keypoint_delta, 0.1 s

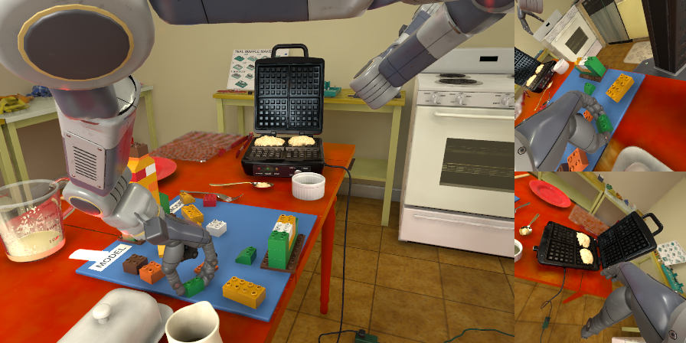R 355 175 1101, 0 100 0, -78 0 62, 96, tips 15 -12 123, 21 106 124, 4 106 125, -13 107 122, -28 104 102. L -119 389 509, 0 100 0, -76 0 -65, 25, tips 15 -26 124, 23 -66 125, 7 -66 125, -10 -40 62, -21 -39 56. Base. Camera 414, -1 35 94, 100 2 0

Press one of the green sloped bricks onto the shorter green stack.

R500500500500500500500500500t500500500 L501483501512499510489499491t505460481i498522492m498522490r500500497l500500498
